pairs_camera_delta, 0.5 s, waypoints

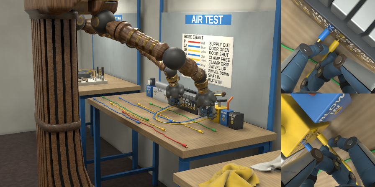R 416 137 2244, 31 83 46, -84 47 -29, 0, tips 0 35 115, 12 1 178, 0 -7 139, -11 1 178. L 254 75 2549, 23 76 60, 87 -44 23, 0, tips 0 -35 115, 11 -1 178, 0 7 139, -12 -1 178. Base. Camera 628, 0 -98 -20

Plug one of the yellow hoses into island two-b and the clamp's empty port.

R: position x=+13 y=-5 z=+6 thumb thumb_x=+0 thumb_y=+0 thumb_z=+7 index index_x=-12 index_y=-1 index_z=-7 middle middle_x=+0 middle_y=-8 middle_z=-11 ring ring_x=+12 ring_y=-1 ring_z=-7 | L: position x=+13 y=-5 z=+7 thumb thumb_x=+0 thumb_y=+1 thumb_z=+7 index index_x=-11 index_y=+1 index_z=-6 middle middle_x=+0 middle_y=+8 middle_z=-11 ring ring_x=+12 ring_y=+1 ring_z=-7 | base forward=+0 left=+0 turn_left=+0.0
